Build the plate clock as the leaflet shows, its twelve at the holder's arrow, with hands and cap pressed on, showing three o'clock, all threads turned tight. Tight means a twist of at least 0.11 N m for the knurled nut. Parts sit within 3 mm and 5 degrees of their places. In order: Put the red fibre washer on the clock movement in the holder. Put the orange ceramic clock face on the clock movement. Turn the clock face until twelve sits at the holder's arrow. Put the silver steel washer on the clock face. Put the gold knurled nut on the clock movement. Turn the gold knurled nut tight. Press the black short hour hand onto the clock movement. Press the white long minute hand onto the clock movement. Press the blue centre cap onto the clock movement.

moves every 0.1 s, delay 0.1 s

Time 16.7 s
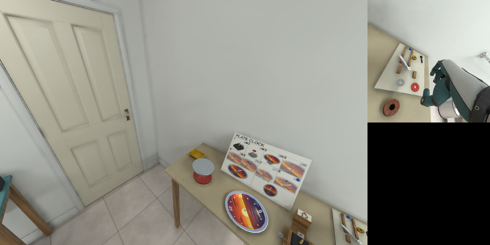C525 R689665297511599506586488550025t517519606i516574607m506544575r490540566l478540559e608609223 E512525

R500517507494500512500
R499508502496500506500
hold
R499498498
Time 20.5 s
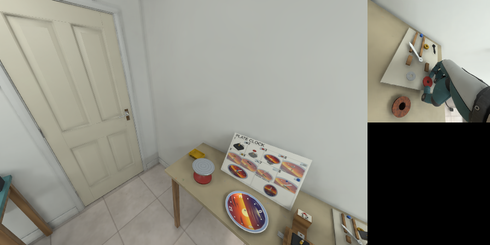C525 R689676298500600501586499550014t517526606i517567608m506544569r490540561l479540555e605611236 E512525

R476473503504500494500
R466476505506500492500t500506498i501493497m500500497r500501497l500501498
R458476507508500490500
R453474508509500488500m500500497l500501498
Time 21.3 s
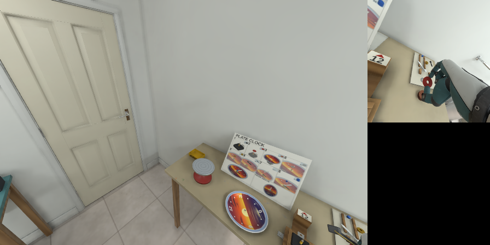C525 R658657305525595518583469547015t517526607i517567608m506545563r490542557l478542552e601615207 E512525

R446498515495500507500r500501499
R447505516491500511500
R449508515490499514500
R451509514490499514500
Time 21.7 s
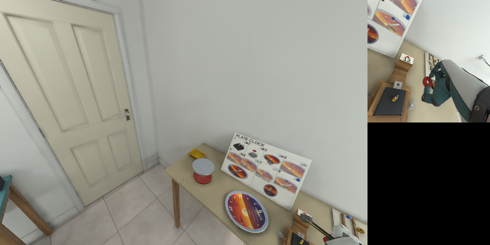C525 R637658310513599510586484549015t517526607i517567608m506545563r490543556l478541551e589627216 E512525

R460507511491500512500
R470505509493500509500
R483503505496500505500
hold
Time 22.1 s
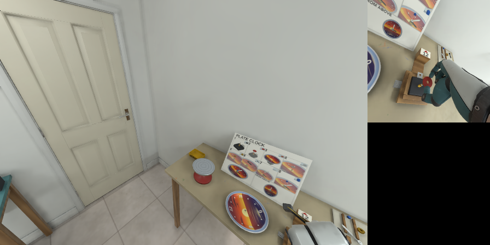C525 R624661313500600500587499550015t517526607i517567608m506545563r490543556l478541551e580633225 E512525

R498499500
hold
hold
hold
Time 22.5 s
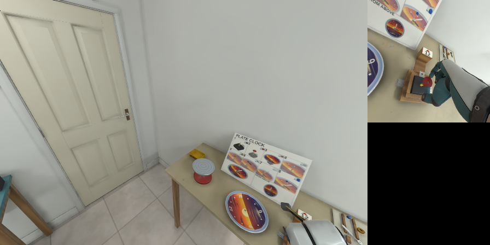C525 R624661313500600500587500550015t517526607i517567608m506545563r490543556l478541551e579633226 E512525

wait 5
R500499499
hold
hold
R499499500
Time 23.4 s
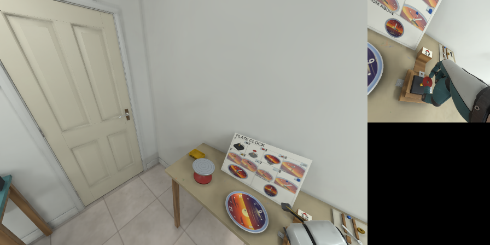C525 R624661313500600500587500550015t517526607i517567608m506545563r490543556l478541551e580633226 E512525

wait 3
R498501500
R498504500
R498505500
R499504500
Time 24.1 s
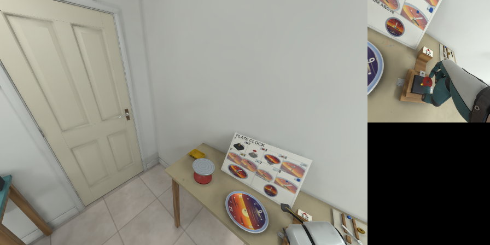C525 R624663313500600500587500550015t517526607i517567608m506545563r490543556l478541551e579633225 E512525

R499504500
R500505500
R499505500
R499505500
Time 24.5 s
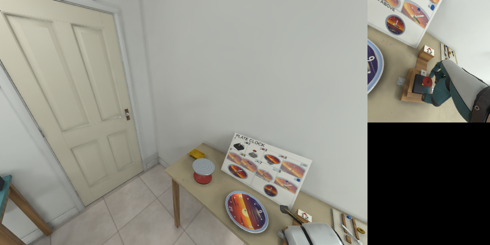C525 R624666313500600500587500550015t517526607i517567608m506545563r490543556l478541551e578634225 E512525

R499504500
R499504500
R499505500
R499505500
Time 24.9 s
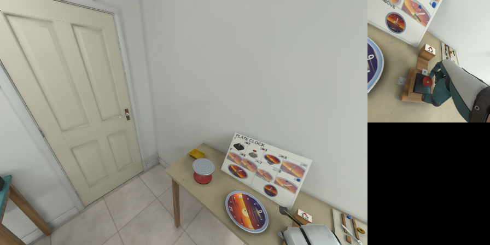C525 R624668313500600500587500550015t517526607i517567608m506545563r490543556l478541551e577634225 E512525

R499505500
R499504500
R499505500
R499504500
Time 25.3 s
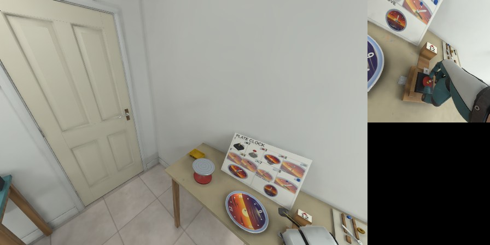C525 R624670313500600500587500550015t517526607i517567608m506545563r490543556l478541551e576634225 E512525

R499503500
R499502500
R499501500
R499501500
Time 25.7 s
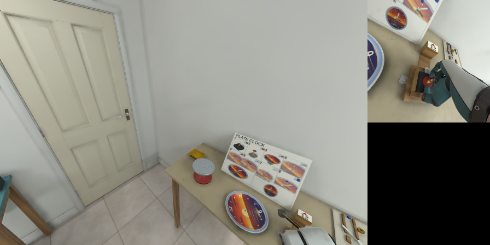C525 R624672313500600500587500550015t517526607i517567608m506545563r490543556l478541551e576635225 E512525

hold
R499499500
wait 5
R499499500500497500500t500505499i501494498
R499498501500493500500t500502499i500498499
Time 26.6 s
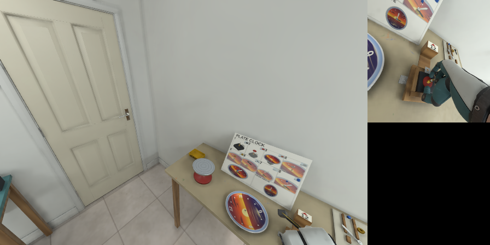C525 R624672313500600500586500551015t517526607i517567608m506545563r490543556l478541551e576634225 E512525

R499497500500491500500t500499500i500501500
R499495501500491500500t500497500i500503500
R499485500502493499500t499494501i499505500
R499473500503495497500t498487504i498515505m500499505r500499504l501499503
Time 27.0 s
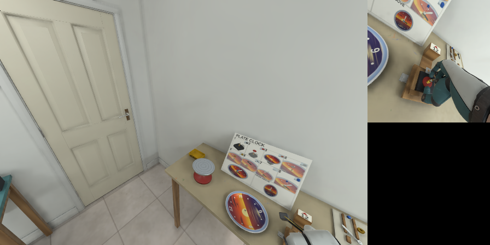C525 R624670313501600501580499561019t517523607i517569608m506545563r490543556l478541551e579633222 E512525

R498462499504497496500t499484512i498522516m500500506l500499503
R499457500505496495500t499477516i499529516m500500506r500497505l501497504
R503455502508494492500t501474511i500522509m500500506r500499505l501499505
R508457504511491489500t502480504i501513500m500499505r500499505l501499504
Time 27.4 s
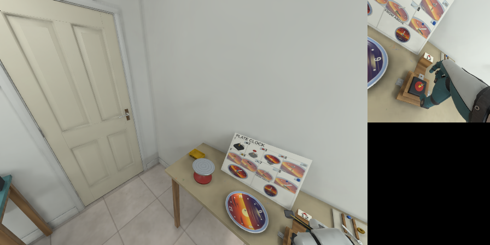C525 R625654313508599508575489565059t516498623i515601625m506544570r490540562l479539556e586629217 E512525

R512464507513490486500t499490500m500499504
R514474508514489486500t499497500r500500502l500500502
R512484508511490488500m500500501
R508490506508493491500r500500501
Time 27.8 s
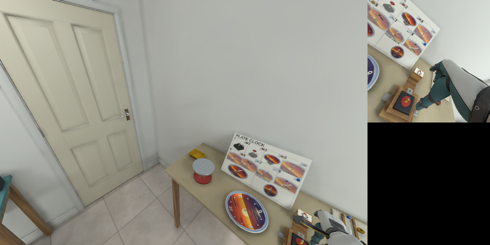C525 R631643317522594527561465571069t515488623i515601625m506543574r490540565l479539559e595620208 E512525

hold
R500498502502499499500
hold
hold
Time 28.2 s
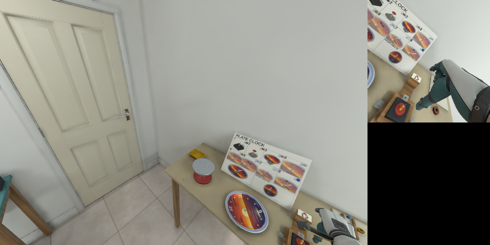C525 R632642318525592532558460571069t515488623i515601625m506543574r490540566l479539559e597619206 E512525

hold
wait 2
B501504501
B504514505
B508529510
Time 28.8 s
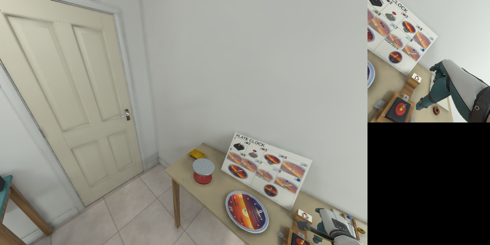C525 R631642318525592532558460571069t515488623i515601625m506543574r490540566l479539559e595619207 E512525

R495497503 B511543514
B514553517
B516559519
B516561520
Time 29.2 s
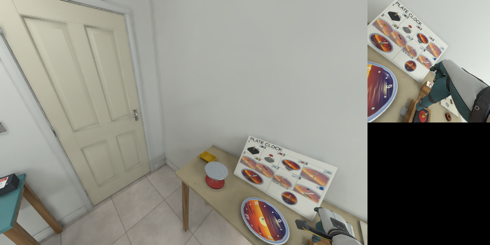C525 R631641318525591532558459571069t515488623i515601625m506543574r490540566l479539559e596620206 E512525

B515558519
B513549516
B510539513
B506526509
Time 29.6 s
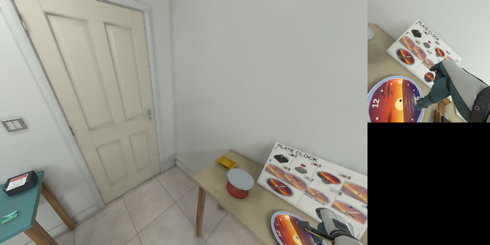C525 R633642317525592531558460571069t515488623i515601625m506543574r490540566l479539559e599618205 E512525

B503511504
hold
hold
hold
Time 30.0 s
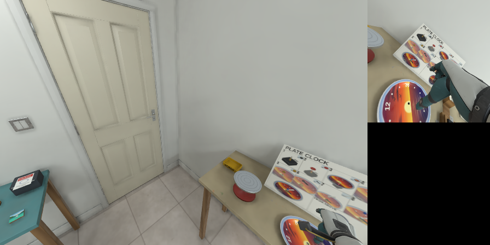C525 R632642318525592532558460571069t515488623i515601625m506543574r490540566l479539559e597618206 E512525

hold
R494496502500500499500
hold
hold
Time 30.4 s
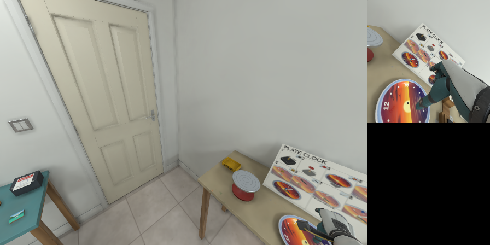C525 R632642318525591532558459571069t515488623i515601625m506543574r490540566l479539559e597619206 E512525

hold
hold
hold
hold
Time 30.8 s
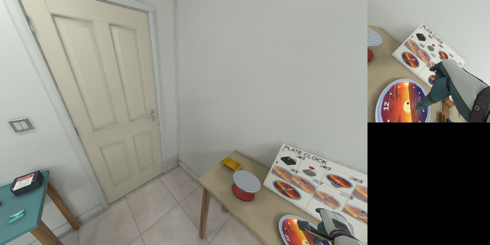C525 R632642318525591532558460571069t515488623i515601625m506543574r490540566l479539559e597619206 E512525

hold
hold
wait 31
R499509500
R499521500
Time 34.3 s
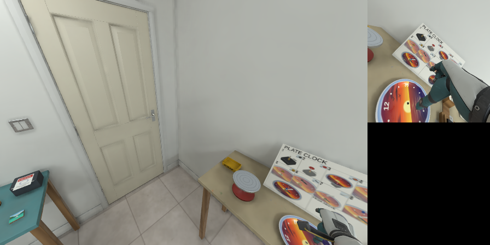C525 R632642318525591532558459571069t515488623i515601625m506543574r490540566l479539559e596619206 E512525

R499532500
R499535500
R499531500
R499523500
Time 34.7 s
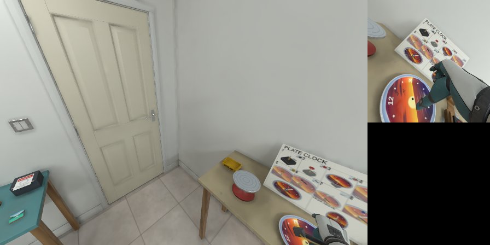C525 R632655318525591532558460571069t515488623i515601625m506543574r490540566l479539559e588626207 E512525

R500511500
hold
hold
hold
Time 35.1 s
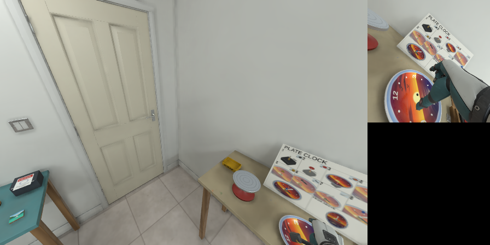C525 R632659318525591532558459571069t515488623i515601625m506543574r490540566l479539559e586627207 E512525

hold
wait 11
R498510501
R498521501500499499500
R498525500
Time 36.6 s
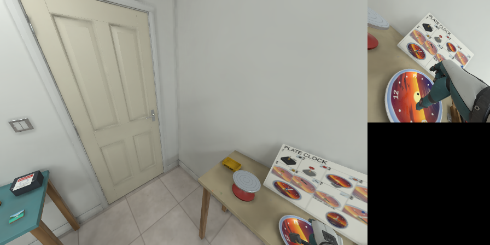C525 R632663318525591532558459571069t515488623i515601625m506543574r490540566l479539559e584629208 E512525

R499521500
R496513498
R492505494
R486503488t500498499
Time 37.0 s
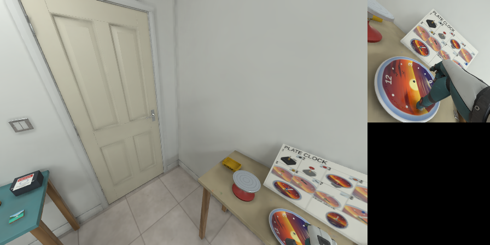C525 R631669317526591532557459571064t515493624i515601625m506543574r490540566l479539559e581630208 E512525

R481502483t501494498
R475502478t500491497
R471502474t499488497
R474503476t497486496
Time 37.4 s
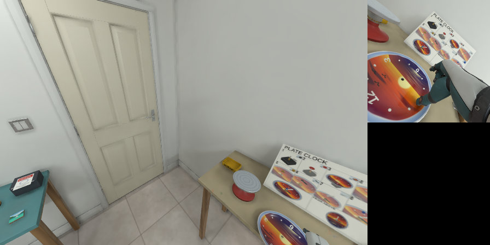C525 R622669310526591532557459571061t520496625i515601625m506543574r490540566l479539559e577630199 E512525

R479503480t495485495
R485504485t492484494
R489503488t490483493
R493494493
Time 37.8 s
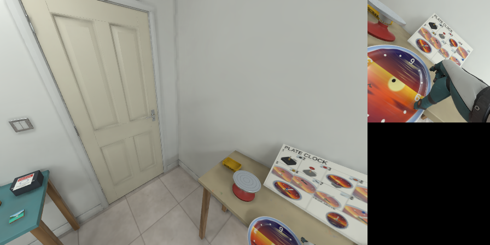C525 R616670304526591532557459571075t515482620i515601625m506543574r490540566l479539559e573629193 E512525

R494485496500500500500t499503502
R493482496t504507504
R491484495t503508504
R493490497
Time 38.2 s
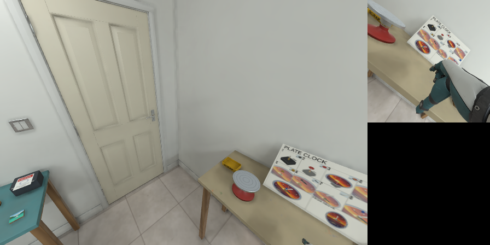C525 R613664302526591532557459571072t515485622i515601625m506543574r490540566l479539559e574628190 E512525

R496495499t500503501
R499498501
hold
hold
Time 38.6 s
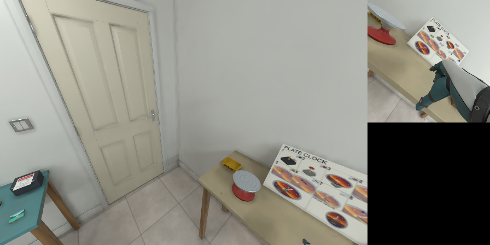C525 R613663301526591532557459571069t515488623i515601625m506543574r490540566l479539559e574627189 E512525

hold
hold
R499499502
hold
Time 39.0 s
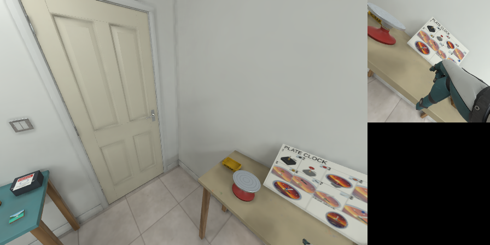C525 R613663301526591532557459571069t515488623i515601625m506543574r490540566l479539559e574627189 E512525

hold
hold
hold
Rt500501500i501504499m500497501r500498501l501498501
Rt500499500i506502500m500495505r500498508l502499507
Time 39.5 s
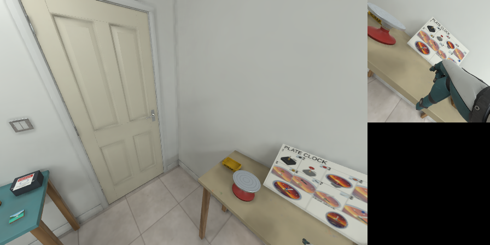C525 R613663301526591532557459571069t515488623i516602625m506543574r490540566l479539560e574627190 E512525

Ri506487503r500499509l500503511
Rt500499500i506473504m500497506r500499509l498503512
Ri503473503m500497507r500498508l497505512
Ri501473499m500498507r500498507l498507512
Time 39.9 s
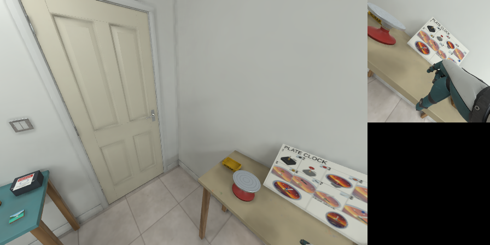C525 R613663301526591532557459571056t515487623i523580629m506537582r490537577l478541573e574627190 E512525

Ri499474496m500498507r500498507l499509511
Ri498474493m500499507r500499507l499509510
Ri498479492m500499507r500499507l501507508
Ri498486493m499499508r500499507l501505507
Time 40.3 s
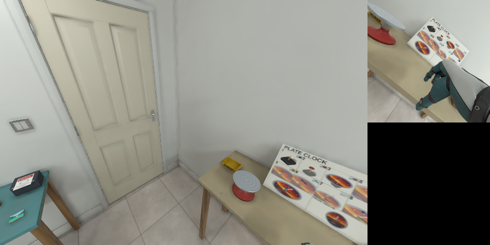C525 R613663301526591532557459571039t515488623i521549622m506535591r490535587l476550586e573627190 E512525

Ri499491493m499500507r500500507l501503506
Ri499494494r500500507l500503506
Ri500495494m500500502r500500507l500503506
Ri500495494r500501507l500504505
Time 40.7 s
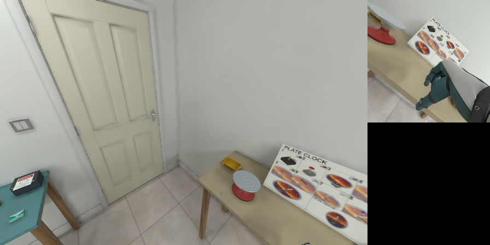C525 R613663301526591532557459571034t515488623i520539614m505535598r490536596l476554594e574627190 E512525

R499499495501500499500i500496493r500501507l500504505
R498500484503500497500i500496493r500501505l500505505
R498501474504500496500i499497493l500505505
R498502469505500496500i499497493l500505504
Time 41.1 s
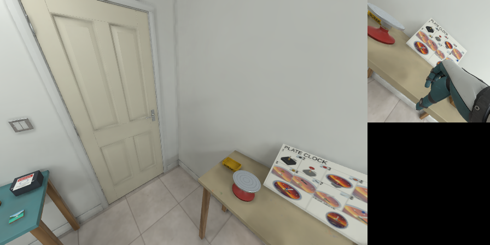C525 R613663296528589535556455569031t515488623i520534605m505535598r490537604l475559600e576623183 E512525

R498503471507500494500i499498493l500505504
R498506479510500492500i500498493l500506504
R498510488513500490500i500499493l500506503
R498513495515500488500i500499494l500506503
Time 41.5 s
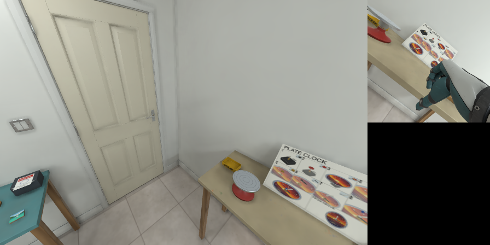C525 R612666287538581545551441563030t515488623i519531596m505535598r490537604l474567606e580614176 E512525

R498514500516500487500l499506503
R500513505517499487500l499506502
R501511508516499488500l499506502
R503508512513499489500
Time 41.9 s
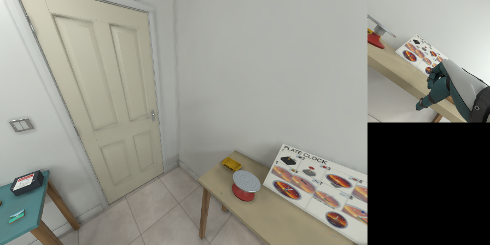C525 R613671288550561561538421547030t515488623i519531593m505535598r490537604l473574609e576620180 E512525

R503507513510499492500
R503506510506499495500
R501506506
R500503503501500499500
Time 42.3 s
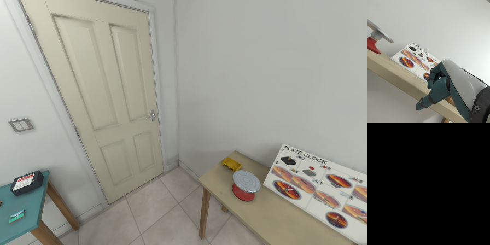C525 R615673292554550567531414539030t515488623i519531593m505535598r490537604l473576609e574625186 E512525

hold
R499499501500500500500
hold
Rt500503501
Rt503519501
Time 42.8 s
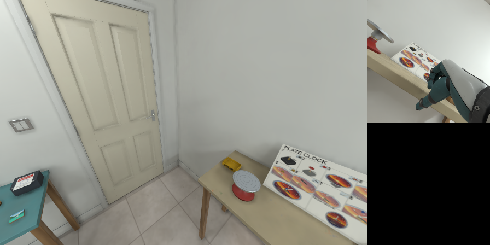C525 R615674292554550568531413539030t515488623i519531593m505535598r490537604l473576609e574626187 E512525

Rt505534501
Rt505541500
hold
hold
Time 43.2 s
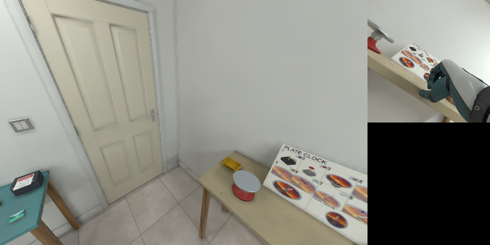C525 R615674292554550567531413539000t520526625i519531593m505535598r490537604l473576609e574626187 E512525

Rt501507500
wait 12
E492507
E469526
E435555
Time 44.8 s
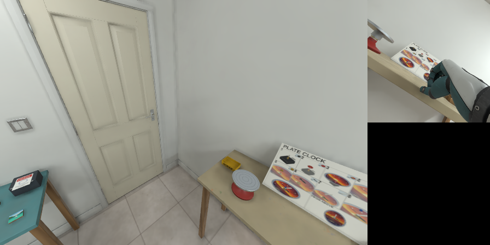C526 R613673296552550569530413540000t520526626i519533594m505535598r490537604l473576609e575625189 E510527

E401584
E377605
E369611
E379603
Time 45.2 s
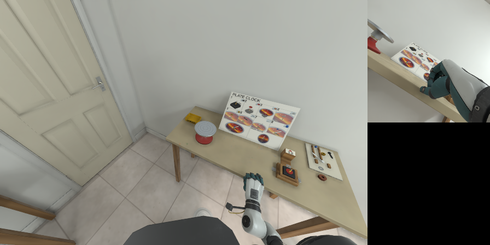C548 R572666342517550585510413549000t520526626i519533594m505535598r490537604l473576609e585617230 E484549

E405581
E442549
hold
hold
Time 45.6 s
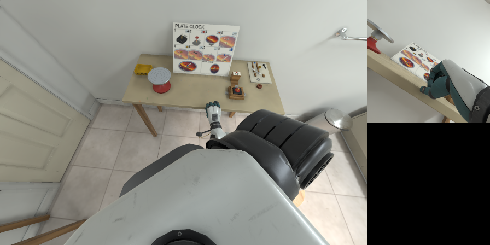C564 R533661365489550586494413549000t520526626i519533594m505535598r490537604l473576609e581613262 E466564

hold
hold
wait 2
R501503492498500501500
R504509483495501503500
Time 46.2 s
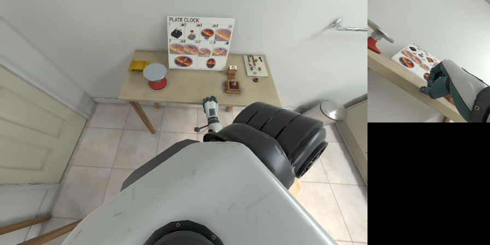C564 R532661365488550586493413549000t520526626i519533594m505535598r490537604l473576609e581613263 E465565

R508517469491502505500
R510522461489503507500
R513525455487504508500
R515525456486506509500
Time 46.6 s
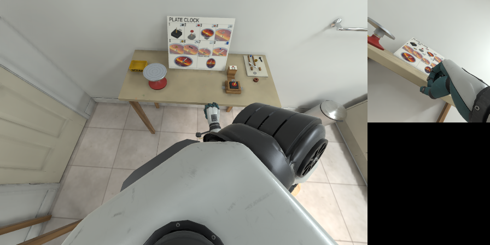C564 R536669352487559579501420560000t520526626i519533594m505535598r490537604l473576609e582610253 E465565

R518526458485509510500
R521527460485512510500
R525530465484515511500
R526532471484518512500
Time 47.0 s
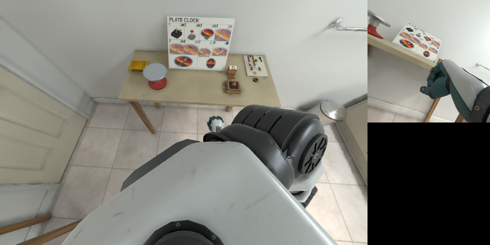C564 R544680335487572568520435573000t520526626i519533594m505535598r490537604l473576609e581607242 E465565

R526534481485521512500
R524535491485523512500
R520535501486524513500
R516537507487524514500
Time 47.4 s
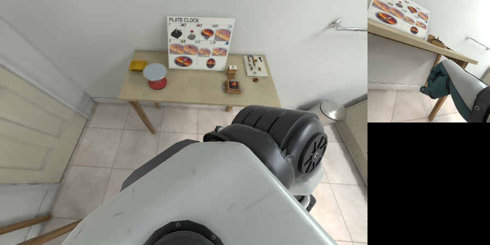C564 R554695328491583555551457574000t520526626i519533594m505535598r490537604l473576609e576611239 E465565

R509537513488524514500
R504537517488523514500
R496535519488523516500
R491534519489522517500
